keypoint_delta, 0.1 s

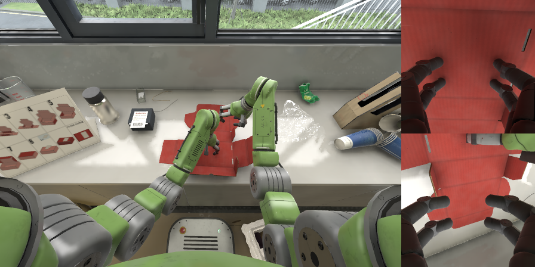R 136 595 479, -33 92 22, -94 -34 5, 46, tips 19 -31 130, 18 31 131, -18 31 131, -18 -31 131. L 28 721 383, 1 100 1, -100 1 5, 73, tips 18 44 146, 18 -45 146, -18 -44 147, -18 44 146. Base. Head 1 56. Camera 739, 0 83 56, 100 0 0

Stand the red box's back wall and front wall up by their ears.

R490538545515498507520510507t500500500i500500500m500500500r500500500 L500513499492499500506499498i500493501m500500500r500493502 B500500500
